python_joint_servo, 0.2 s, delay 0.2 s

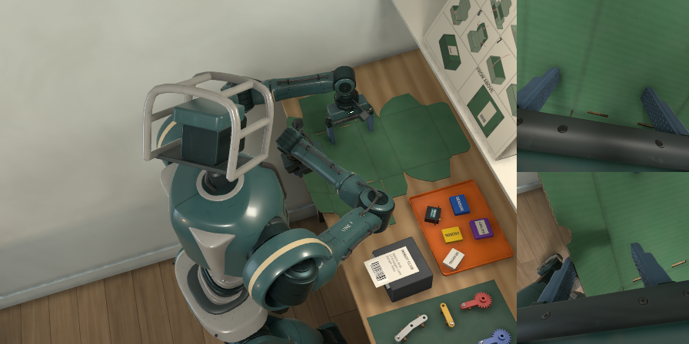R joints 65 -14 -95 87 47 -88 31, 336 184 45, 31 11 -95, 90 -35 25, 72. L joints 49 38 -52 80 65 -91 -73, 507 241 16, -3 -13 -99, -97 24 0, 109. Torso joints 399. Base. Camera -161 -821 1591, 19 57 -80, 85 -50 -16
right.servo_j([1.135, -0.244, -1.651, 1.512, 0.824, -1.534, 0.549])
right.gripper.move(0.072)
left.servo_j([0.852, 0.661, -0.911, 1.401, 1.131, -1.586, -1.276])
left.gripper.move(0.109)
torso.move(0.399)
base.move(0.000, 0.000, 0.000)

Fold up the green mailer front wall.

right.servo_j([1.196, -0.200, -1.576, 1.498, 0.871, -1.548, 0.471])
right.gripper.move(0.070)
left.servo_j([0.829, 0.655, -0.919, 1.380, 1.126, -1.552, -1.294])
left.gripper.move(0.110)
torso.move(0.398)
